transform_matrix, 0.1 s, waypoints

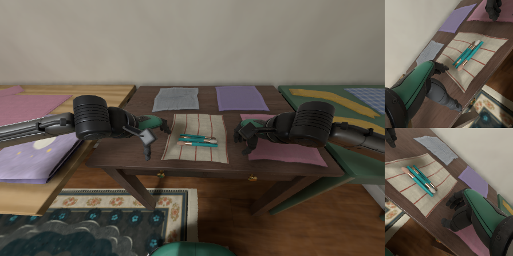R 450 -159 843, -1 9 -100, 98 20 1, 35, tips 15 22 124, 21 72 125, 4 72 125, -12 73 122, -28 75 109. L 441 118 860, 2 0 -100, -93 37 -2, 96, tips 15 12 123, 21 -104 125, 4 -106 125, -12 -107 122, -28 -104 102. Base. Head 3 32. Camera 182 -19 1197, 70 6 -71, 5 -100 -3
right matrix: -0.202 0.979 -0.013 0.450 0.975 0.202 0.094 -0.159 0.095 0.007 -0.995 0.843; gripper: 0.035; thumb: 0.015 0.022 0.124; index: 0.021 0.072 0.125; middle: 0.004 0.072 0.125; ring: -0.012 0.073 0.122; little: -0.028 0.075 0.109
left matrix: -0.373 -0.927 0.024 0.441 -0.928 0.373 -0.005 0.118 -0.005 -0.024 -1.000 0.860; gripper: 0.096; thumb: 0.015 0.012 0.123; index: 0.021 -0.104 0.125; middle: 0.004 -0.106 0.125; ring: -0.012 -0.107 0.122; little: -0.028 -0.104 0.102
base: 0.000 0.000 0.000
head: 0.052 0.557

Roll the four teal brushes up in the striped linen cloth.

right matrix: -0.291 0.957 -0.005 0.446 0.956 0.291 0.047 -0.134 0.047 0.009 -0.999 0.843; index: 0.021 0.073 0.125; ring: -0.012 0.074 0.122; little: -0.027 0.075 0.109
left matrix: -0.375 -0.927 0.027 0.441 -0.927 0.375 -0.005 0.118 -0.005 -0.027 -1.000 0.859; thumb: 0.015 0.013 0.123; index: 0.021 -0.106 0.125; little: -0.029 -0.104 0.102
base: 0.000 0.000 -0.001
head: 0.049 0.559
